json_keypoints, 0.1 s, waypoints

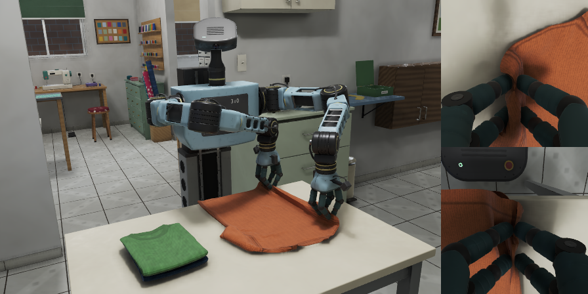R 241 116 37, 1 6 -100, -2 100 6, 0, tips 19 -9 131, 19 7 132, -19 7 132, -19 -9 131. L 537 130 43, 1 6 -100, 3 -100 -6, 0, tips 19 8 132, 19 -8 132, -19 -7 132, -19 10 132. Base. Camera 1324 -575 548, -87 40 -27, 42 90 -4
{"right": {"points": [240.6, 108.4, 156.9, 241.7, 105.7, 36.5, 241.3, 125.6, 37.7], "thumb": [18.6, -8.6, 130.9], "index": [18.6, 6.5, 131.8], "middle": [-18.6, 6.6, 132.2], "ring": [-18.6, -9.4, 131.0]}, "left": {"points": [536.2, 123.0, 162.6, 537.2, 120.1, 42.2, 536.5, 140.5, 43.4], "thumb": [18.8, 8.3, 131.8], "index": [18.6, -8.4, 132.4], "middle": [-18.6, -7.0, 132.4], "ring": [-18.6, 9.8, 132.0]}, "base": [0.0, 0.0, 0.000]}

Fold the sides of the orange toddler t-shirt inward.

{"right": {"points": [241.2, 69.6, 164.8, 242.2, 83.5, 45.2, 241.9, 103.1, 49.1], "thumb": [18.6, 19.9, 113.1], "index": [18.6, -32.3, 99.9], "middle": [-18.6, -33.1, 99.4], "ring": [-18.6, 29.4, 102.1]}, "left": {"points": [534.9, 79.2, 175.3, 535.6, 93.7, 55.8, 535.0, 113.2, 59.8], "thumb": [18.8, -21.4, 112.0], "index": [18.6, 33.3, 98.5], "middle": [-18.6, 33.0, 99.5], "ring": [-18.6, -30.8, 100.2]}, "base": [-0.7, 0.1, 0.000]}
